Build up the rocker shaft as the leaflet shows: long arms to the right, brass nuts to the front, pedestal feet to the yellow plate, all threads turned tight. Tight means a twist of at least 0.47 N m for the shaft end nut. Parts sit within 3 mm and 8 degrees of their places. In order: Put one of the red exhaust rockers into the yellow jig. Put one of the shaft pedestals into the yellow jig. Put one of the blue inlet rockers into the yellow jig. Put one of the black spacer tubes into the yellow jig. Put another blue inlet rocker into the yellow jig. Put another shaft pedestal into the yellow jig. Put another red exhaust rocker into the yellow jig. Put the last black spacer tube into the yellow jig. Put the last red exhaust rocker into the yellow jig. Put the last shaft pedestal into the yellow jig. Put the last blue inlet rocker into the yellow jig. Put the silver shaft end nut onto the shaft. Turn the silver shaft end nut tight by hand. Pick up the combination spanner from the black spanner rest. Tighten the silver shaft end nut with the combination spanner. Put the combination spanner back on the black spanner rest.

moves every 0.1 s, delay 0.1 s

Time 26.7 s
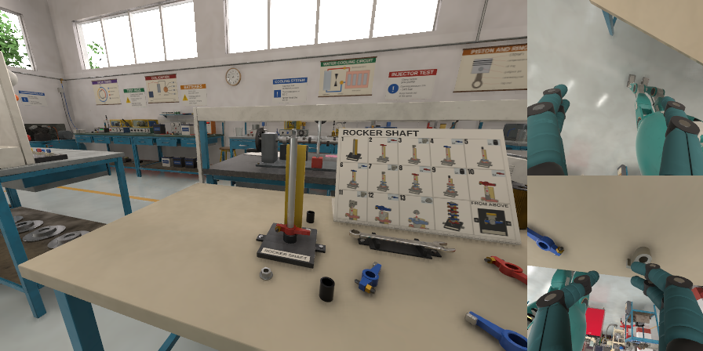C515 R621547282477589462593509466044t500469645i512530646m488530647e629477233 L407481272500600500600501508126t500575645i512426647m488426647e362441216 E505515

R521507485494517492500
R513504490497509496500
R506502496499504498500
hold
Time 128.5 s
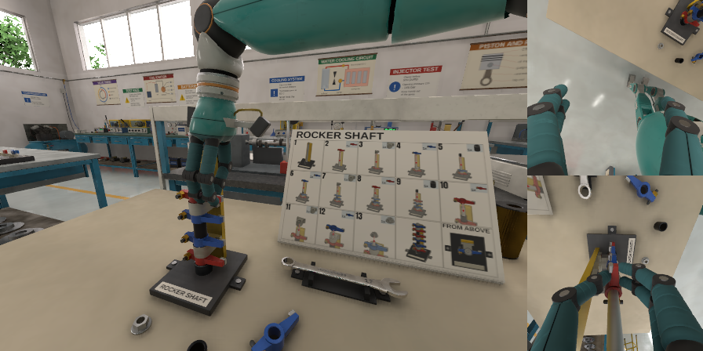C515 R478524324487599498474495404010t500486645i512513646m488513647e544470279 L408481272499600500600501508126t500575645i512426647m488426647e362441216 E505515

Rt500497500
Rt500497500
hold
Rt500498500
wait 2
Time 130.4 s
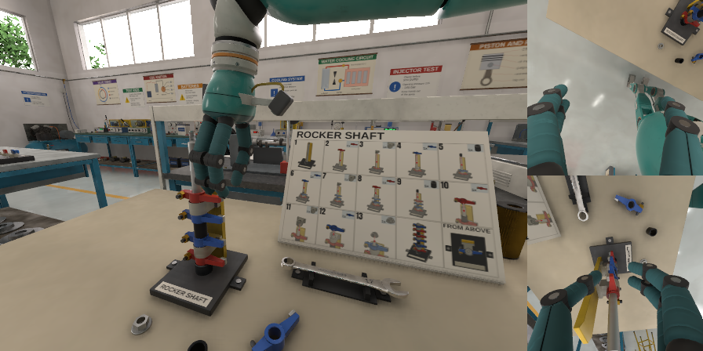C515 R485520315488599504453498412036t500473646i512526646m488526647e559468280 L408481272500600500600500508126t500575645i512426647m488426647e362441216 E505515

R492540461504531501500
R490541460504532502500
R490539462503529503500
R492534468503523503500
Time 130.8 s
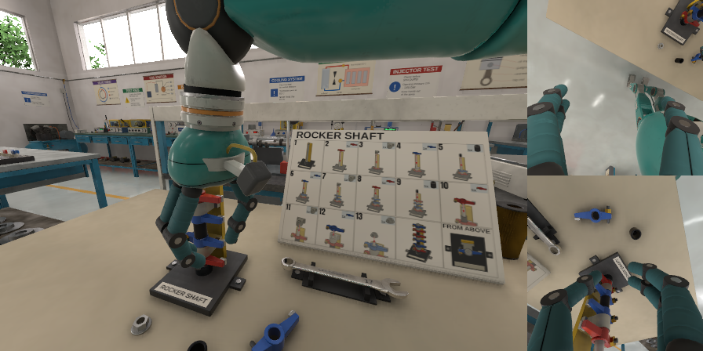C515 R482537298491599514419501441036t500473646i512526646m488526647e560478279 L408481272500600500600500508126t500575645i512426647m488426647e362441216 E505515

R493527474502516502500
R495519482501510501500
R498512489500505501500
R499505495
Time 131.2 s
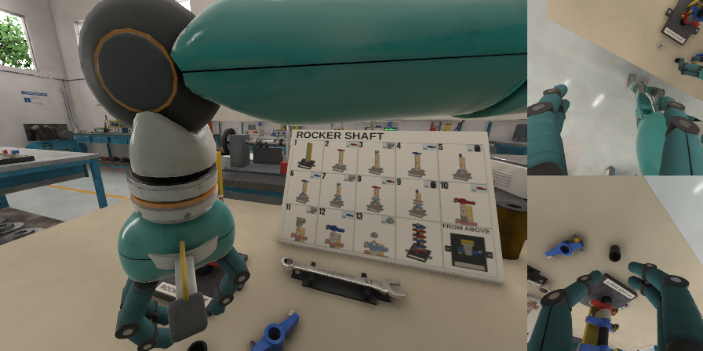C515 R479548289492598519409501460036t500473646i512526646m488526647e558484278 L407481272499600500600501508126t500575645i512426647m488426647e362441216 E505515

hold
R500500500500500500500
hold
R501501500
R502505501
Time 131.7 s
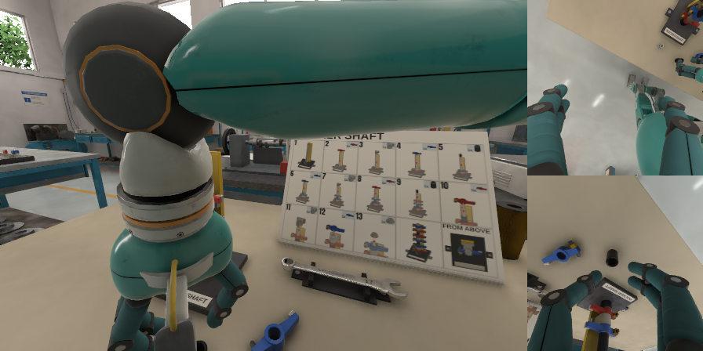C515 R479549288492598519408500460036t500473646i512526646m488526647e558485278 L407481272499600500600501508126t500575645i512426647m488426647e362441216 E505515

R503511501
R503516502
R502519502e501507499
R501518501
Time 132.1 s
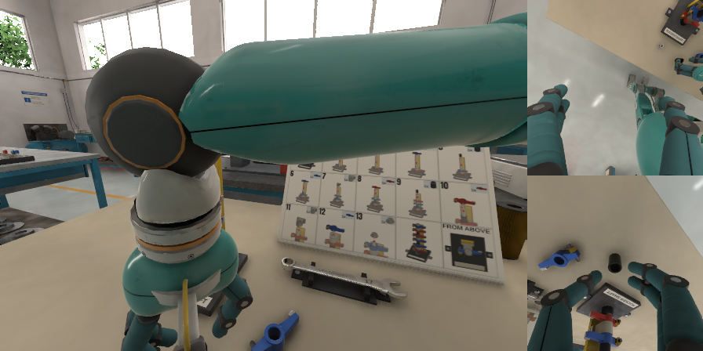C515 R480554289492598519408500460036t500473646i512526646m488526647e559487278 L408481272499600500600501508126t500575645i512426647m488426647e362441216 E505515

R501515500
R500510500
R500507500
hold
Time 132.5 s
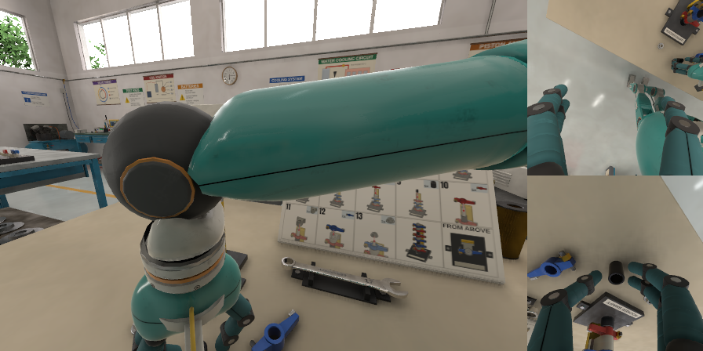C515 R481560289492598519408500461036t500473646i512526646m488526647e558490277 L408481272499600500600501508126t500575645i512426647m488426647e362441216 E505515

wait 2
Rt500505500i500495500m500494500
hold
Rt500505500m500494500
Rt500505500i500495500m500494500
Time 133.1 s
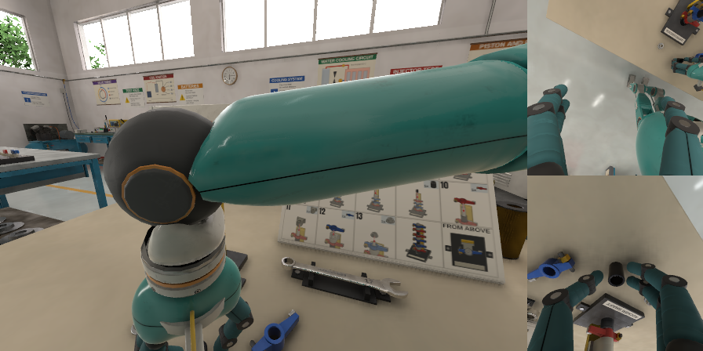C515 R481560289492598519408500461028t500477646i512522646m488521647e559490277 L407481272499600500600501508126t500575645i512426647m488426647e362441216 E505515

Rt500505500i500495500m500494500
Rt500505500m500494500
Rt500505500i500495500m500494500
Rt500501500i500495500m500499499
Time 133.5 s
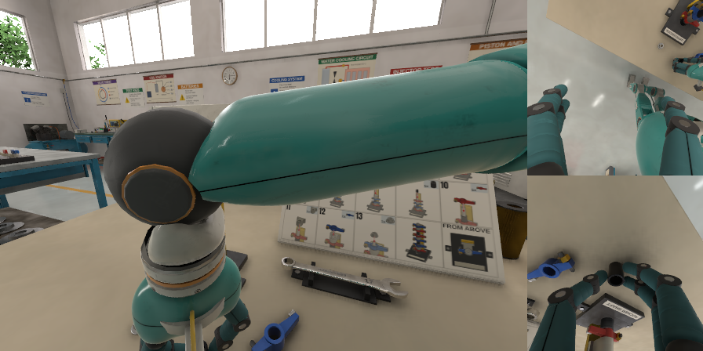C515 R481560289492598519408500461017t500482646i512517646m488516647e559490277 L408481272499600500600501508126t500575645i512426647m488426647e362441216 E505515

Rm500499499
Rt500502499i500500499m500497499
Rt500509497i500497499m500492498
Rt500515494i500492497m500488496
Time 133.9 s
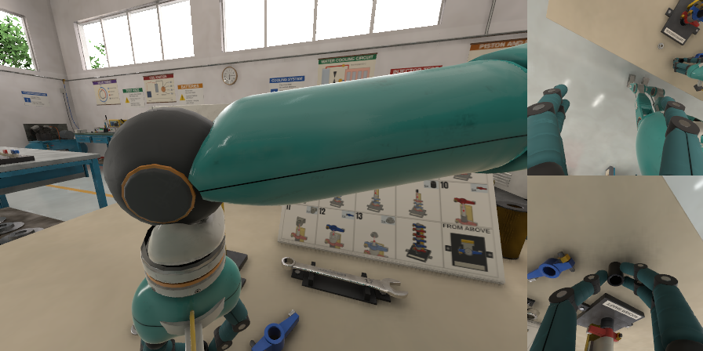C515 R481560289492598519408500461016t500482646i512515646m488515647e559490277 L408481272499600500600501508126t500575645i512426647m488426647e362441216 E505515

Rt500519492i500487495m500485494
Rm500484494
R500499500
R500496500
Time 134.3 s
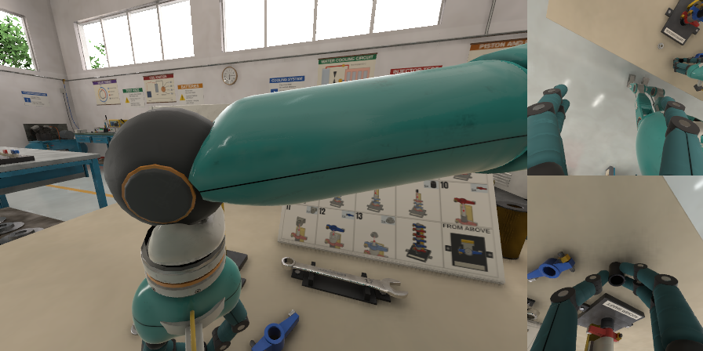C515 R481560289492598519408500461013t500484645i512514646m488515647e559490277 L408481272499600500600501508126t500575645i512426647m488426647e362441216 E505515

R500492500
R500488500
R500487500
R500487500
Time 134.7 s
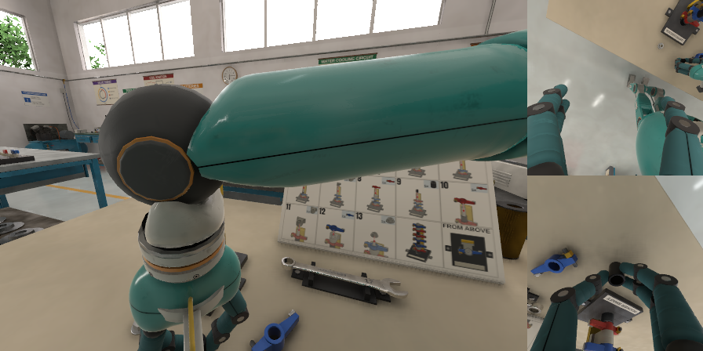C515 R481555289492598519408500460013t500484645i512514646m488515647e559488278 L408481272499600500600501508126t500575645i512426647m488426647e362441216 E505515

R500491500
R500496500
hold
hold
R500493502500501500500
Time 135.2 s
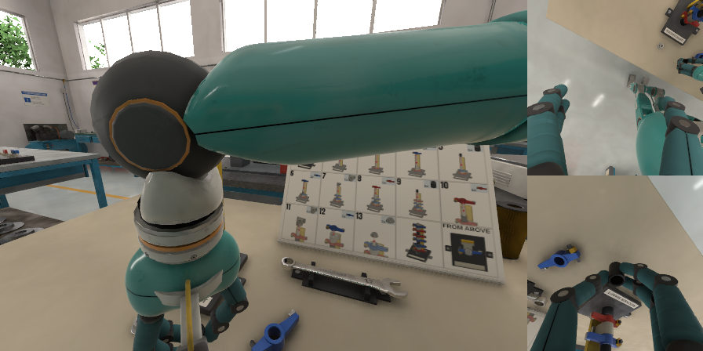C515 R481553289492598519408500461013t500484645i512514646m488515647e559486278 L407481272499600500600501508126t500575645i512426647m488426647e362441216 E505515

R499485505500503500500
R498471509500506500500
R496459512499509500500
R496448516499513500500
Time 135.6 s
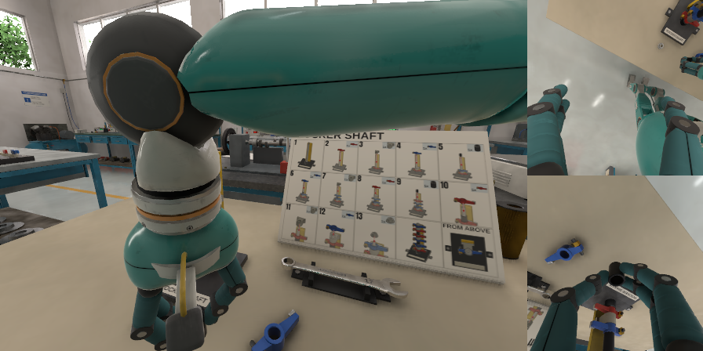C515 R480544291493598519406500467013t500484645i512514646m488515647e558480279 L408481272499600500600501508126t500575645i512426647m488426647e362441216 E505515

R495443518498517500500
R495439519498520500500e485463501
R495440518499520500500e484462500
R494441519500520500500e482464498
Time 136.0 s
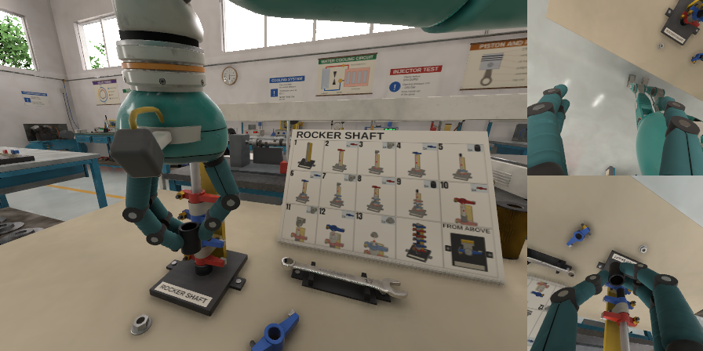C515 R478518299497598518400499492013t500484645i512514646m488514647e552465280 L408481272499600500600501508126t500575645i512426647m488426647e362441216 E505515

R494445521500519500500e479468496
R494450524500517500500e477470493
R494459525500515500500e476474492
R493471525500511500500
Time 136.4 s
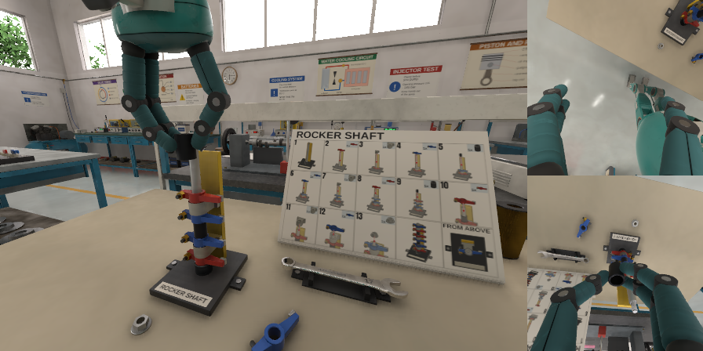C515 R476497307502598518401499517013t500484645i512514646m488514647e545455278 L407481272499600500600501508126t500575645i512426647m488426647e362441216 E505515

R493481527500508499500
R492489531501507499500
R491495534501506500500
R494500525501504500500
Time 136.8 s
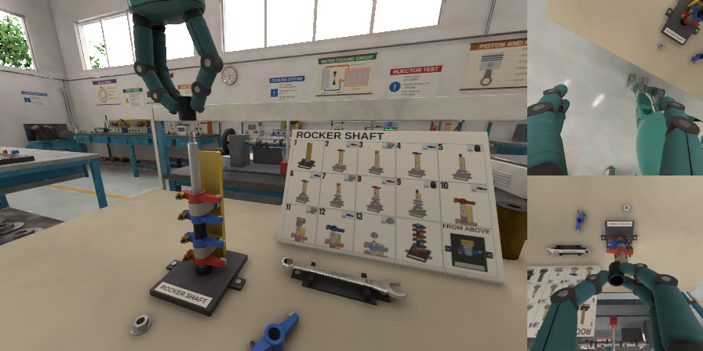C515 R472488321505599516405499532013t500484645i512514646m488514647e528448273 L408481272499600500600501508126t500575645i512426647m488426647e362441216 E505515

R498502512
R500502504
R500502501
R500503500
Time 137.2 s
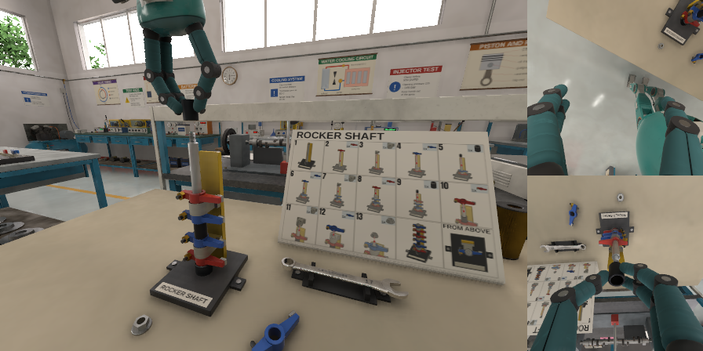C515 R471488326505598517406499534013t500484645i512514646m488515647e525448271 L408481272499600500600501508126t500575645i512426647m488426647e362441216 E505515

R500504500501500500500
R500503500
hold
hold
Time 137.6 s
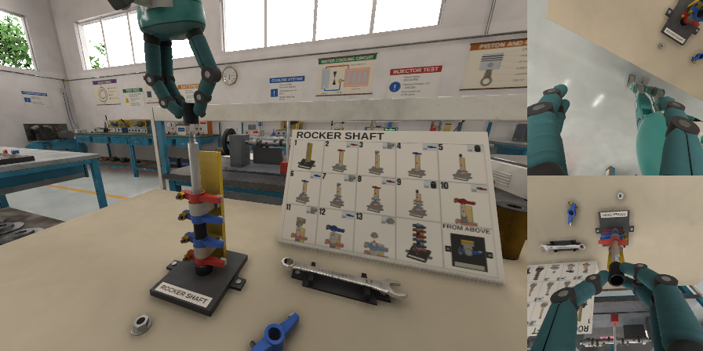C515 R471489326505598518406499534013t500484645i512514646m488515647e526449272 L408481272499600500600501508126t500575645i512426647m488426647e362441216 E505515

hold
R499502500
R499504499
R499505499
R500505500501501500500
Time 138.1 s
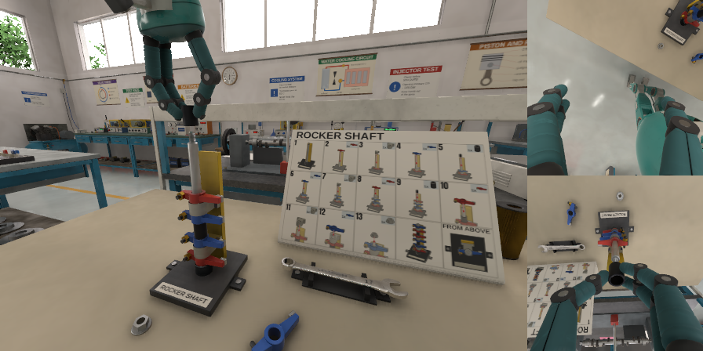C515 R471491326505598518406499534013t500484645i512514646m488515647e526450272 L407481272499600500600501508126t500575645i512426647m488426647e362441216 E505515

R500507500
R500509500500500500500
R500510500
R500509500
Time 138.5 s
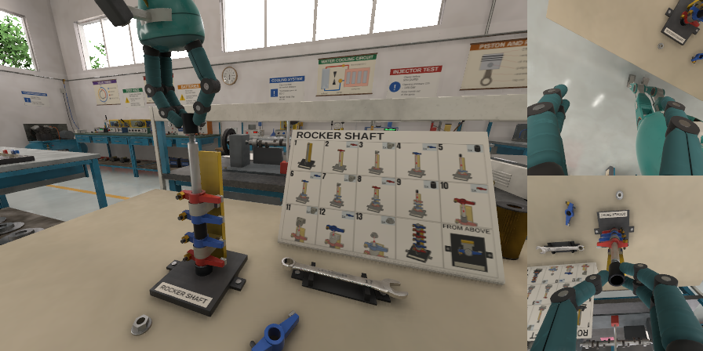C515 R471493326505598518406499535013t500484645i512514646m488515647e527452273 L407481272499600500600501508126t500575645i512426647m488426647e362441216 E505515

R500506500
R500504500
R500504500
R500505500
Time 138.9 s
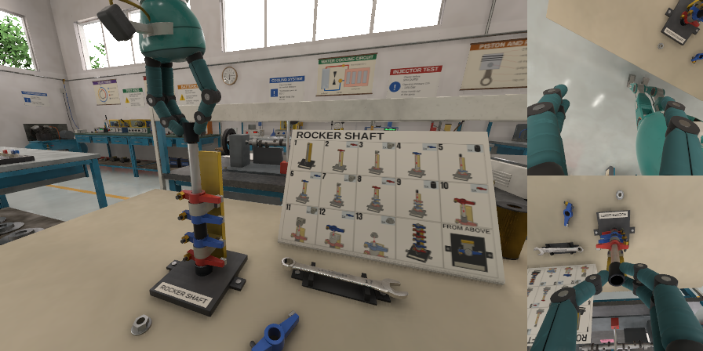C515 R471497326505598518406499535013t500484645i512514646m488515647e528454273 L408481272499600500600501508126t500575645i512426647m488426647e362441216 E505515

R500507500
R500509500
R500511500
R500514500
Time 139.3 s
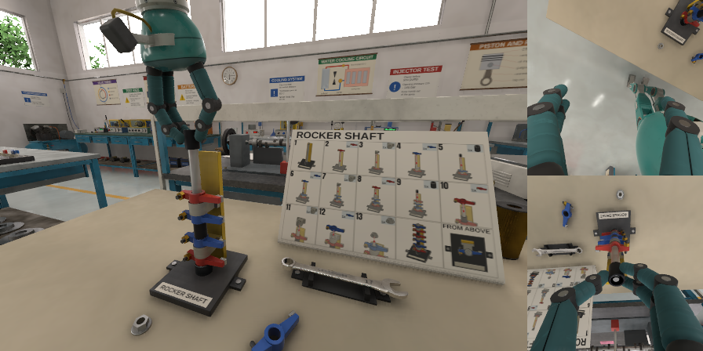C515 R471500326505598518406499535013t500484645i512514646m488514647e528456274 L408481272499600500600501508126t500575645i512426647m488426647e362441216 E505515

R500519500
R500522500
R500524499
R500525499
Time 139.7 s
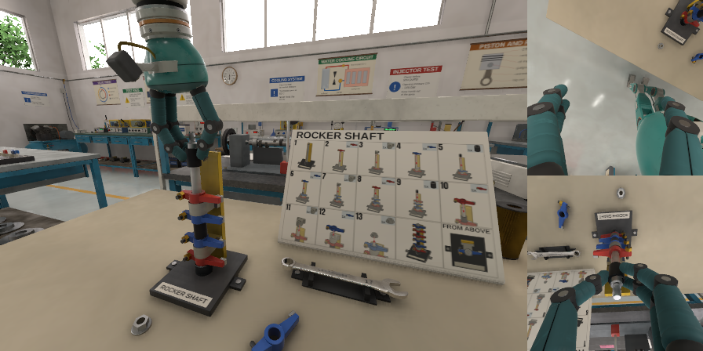C515 R471509326505598518406499535013t500484645i512514646m488514647e530461275 L408481272499600500600501508126t500575645i512426647m488426647e362441216 E505515

R500520500
R499512500
R500507500
R500505500
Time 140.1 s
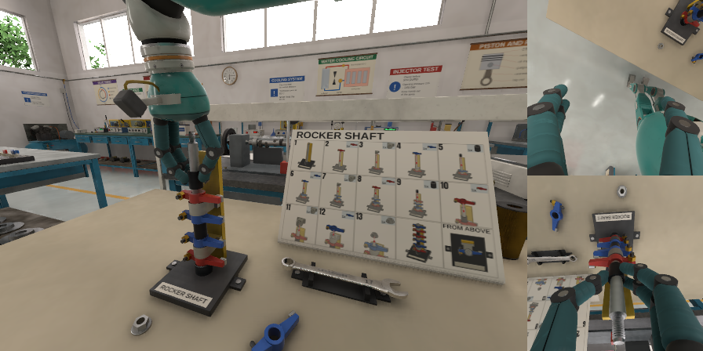C515 R471516326506598518406499535013t500484645i512514646m488514647e530465276 L408481272499600500600501508126t500575645i512426647m488426647e362441216 E505515

hold
hold
hold
Rt500510496i500493498m500491497
Rt500502500i500499500m500498500
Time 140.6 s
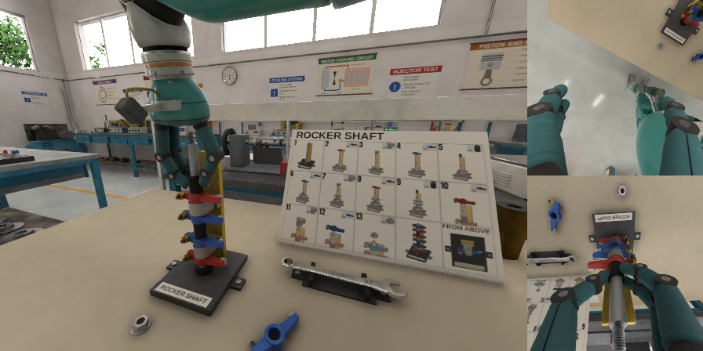C515 R471517326505598518406499535013t500484645i512514646m488514647e530466276 L407481272499600500600501508126t500575645i512426647m488426647e362441216 E505515

Rt500499500i500501500m500501500
Rt500498500i500502500m500502500
Rt500497499i500504499m500503499
Rt500494499i500507499m500508499
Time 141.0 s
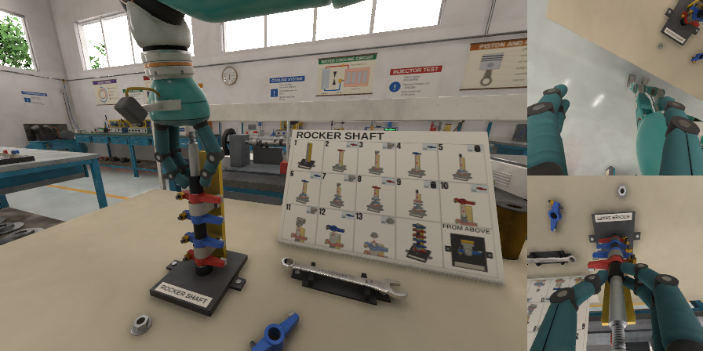C515 R471517326505598518406499535018t500482646i512516646m488517648e530466276 L407481272499600500600501508126t500575645i512426647m488426647e362441216 E505515

Rt500492500i500508500m500509499
Rt500495500i500506501m500506500
Ri500503501
hold
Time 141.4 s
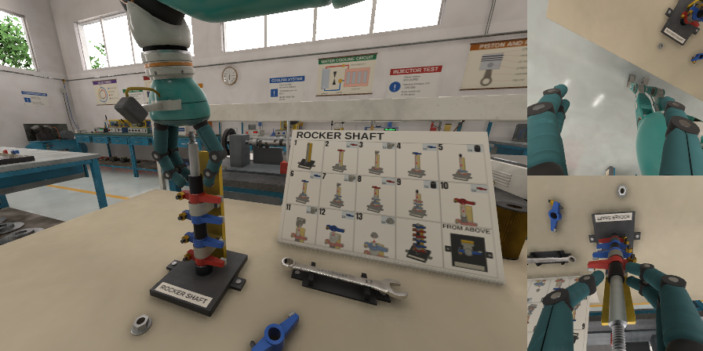C515 R471517326505598518406499535032t500475645i512524647m488525647e530466276 L408481272499600500600501508126t500575645i512426647m488426647e362441216 E505515

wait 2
R499494498
R499488497
R499485495
R497485491500502501500
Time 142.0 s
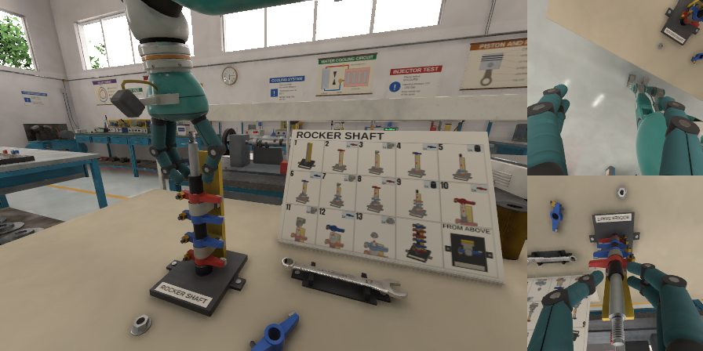C515 R471514325505598518406499535032t500475645i512524647m488525647e531463276 L408481272499600500600501508126t500575645i512426647m488426647e362441216 E505515

R495484484500506502500
R497484477500510502500
R503489471500513503500
R511495466500516504500
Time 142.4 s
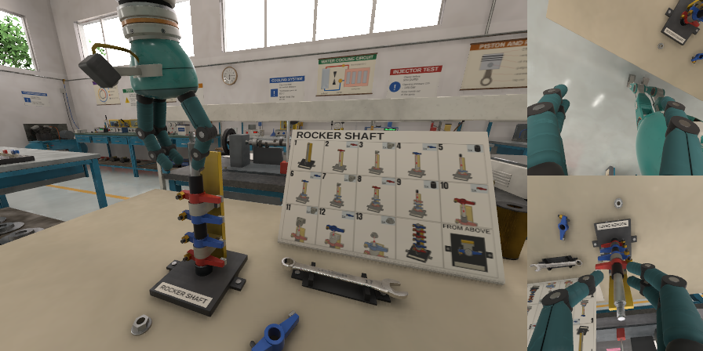C515 R469508319505598518409497542032t500475645i512524647m488525647e533461276 L407481272500600500600501508126t500575645i512426647m488426647e362441216 E505515

R521501461499521505500e535503508
R528505458499526505500e541496506
R534509463499528505500e543499504
R538510472499528506500e543506502
